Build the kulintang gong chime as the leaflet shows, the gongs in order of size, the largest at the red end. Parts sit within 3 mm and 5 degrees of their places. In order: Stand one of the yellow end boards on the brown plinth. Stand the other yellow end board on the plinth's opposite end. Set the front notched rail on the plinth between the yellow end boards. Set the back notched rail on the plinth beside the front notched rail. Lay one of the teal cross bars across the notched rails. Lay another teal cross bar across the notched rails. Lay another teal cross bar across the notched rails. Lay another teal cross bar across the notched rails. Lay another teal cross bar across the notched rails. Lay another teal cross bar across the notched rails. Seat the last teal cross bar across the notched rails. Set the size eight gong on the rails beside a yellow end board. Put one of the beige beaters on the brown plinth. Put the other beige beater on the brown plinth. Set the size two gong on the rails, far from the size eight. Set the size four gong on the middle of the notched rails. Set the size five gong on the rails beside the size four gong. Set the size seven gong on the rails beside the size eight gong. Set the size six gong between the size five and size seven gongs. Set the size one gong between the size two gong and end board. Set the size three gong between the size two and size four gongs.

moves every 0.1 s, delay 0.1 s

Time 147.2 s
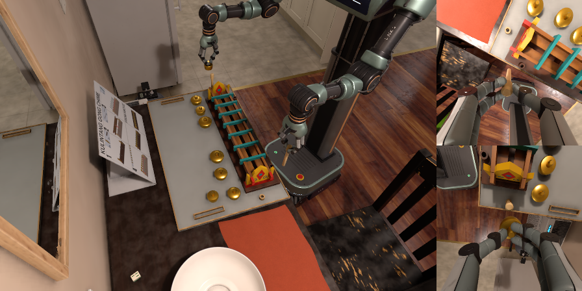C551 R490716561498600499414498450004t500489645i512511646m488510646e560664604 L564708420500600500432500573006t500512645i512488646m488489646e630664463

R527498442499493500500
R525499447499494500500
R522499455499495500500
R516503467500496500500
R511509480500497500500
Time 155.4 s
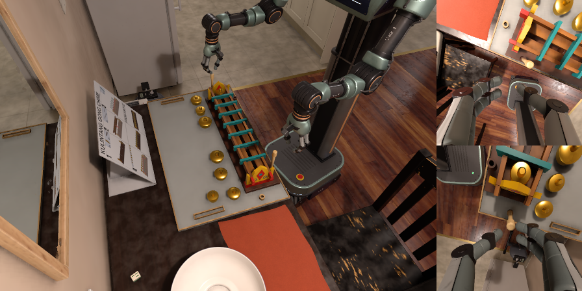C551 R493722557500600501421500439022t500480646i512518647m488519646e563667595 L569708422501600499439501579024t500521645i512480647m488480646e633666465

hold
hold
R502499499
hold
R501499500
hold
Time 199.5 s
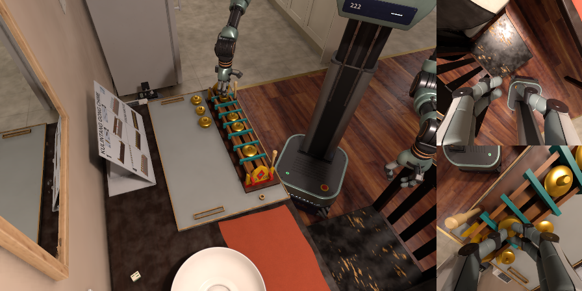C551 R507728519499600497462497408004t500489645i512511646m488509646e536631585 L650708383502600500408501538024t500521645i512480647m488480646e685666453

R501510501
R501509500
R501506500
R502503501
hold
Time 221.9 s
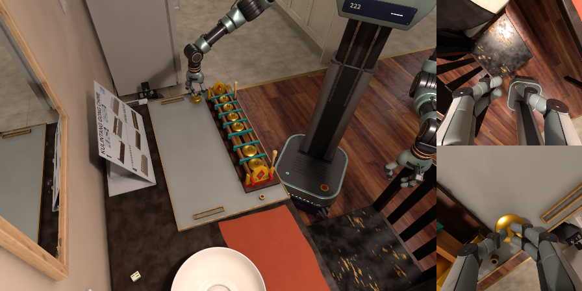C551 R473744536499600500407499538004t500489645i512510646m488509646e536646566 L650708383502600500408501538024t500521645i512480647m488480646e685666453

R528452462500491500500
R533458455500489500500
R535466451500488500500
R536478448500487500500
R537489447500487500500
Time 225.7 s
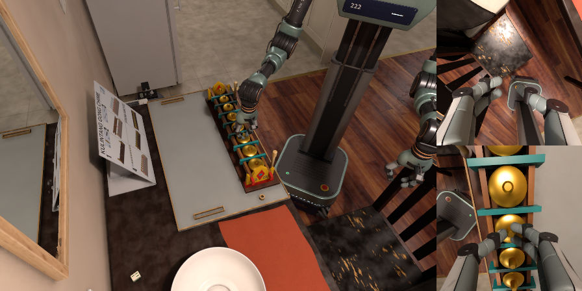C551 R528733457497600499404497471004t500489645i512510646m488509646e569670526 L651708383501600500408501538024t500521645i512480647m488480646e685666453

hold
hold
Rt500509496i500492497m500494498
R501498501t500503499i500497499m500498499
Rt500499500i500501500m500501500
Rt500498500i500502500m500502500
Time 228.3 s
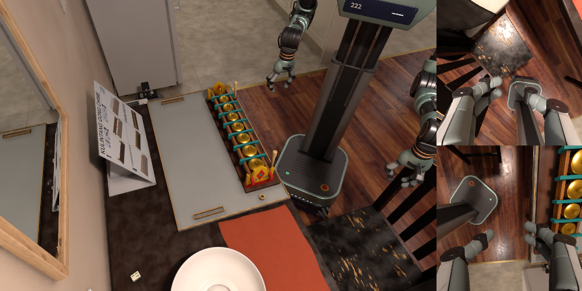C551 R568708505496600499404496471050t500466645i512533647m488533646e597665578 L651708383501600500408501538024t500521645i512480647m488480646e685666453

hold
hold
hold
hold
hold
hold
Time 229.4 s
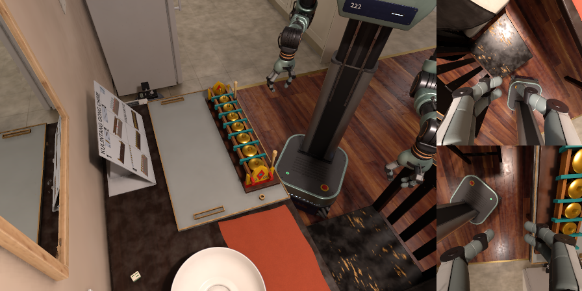C551 R567708505496600499404496471050t500466645i512533647m488533646e598665578 L651708383501600500408501538024t500521645i512480647m488480646e685666453

hold
hold
hold
hold
hold
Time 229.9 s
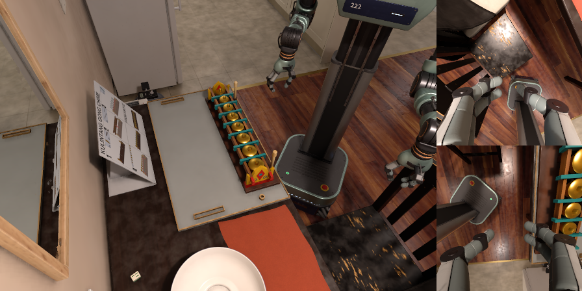C551 R567708505496600499404496471050t500466645i512533647m488533646e598665578 L651708383501600500408501538024t500521645i512480647m488480646e685666453

done
